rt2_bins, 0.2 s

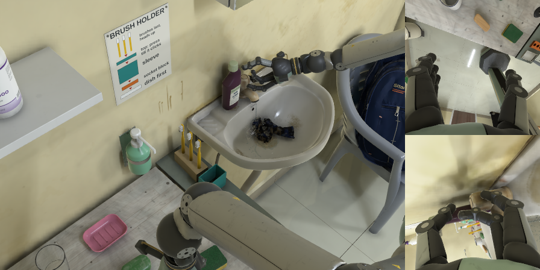R 721 -376 187, 82 47 -32, -28 -16 -95, 8, tips 0 -42 145, 23 24 147, 0 -16 121, -23 23 145. L 458 445 340, 0 0 -100, 0 -100 0, 126, tips 0 76 145, 23 -74 147, 0 -74 147, -23 -74 147. Base. Camera 233 755 1259, 34 -57 -75, -85 -53 1

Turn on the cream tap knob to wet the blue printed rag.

0 128 128 128 128 128 128 236 128 128 128 128 128 128 128 128 128 128 128 128 128 128 128 128 128 128 0 128 128 128 128 128 128 128 128 128 128 128 128 128 128 128
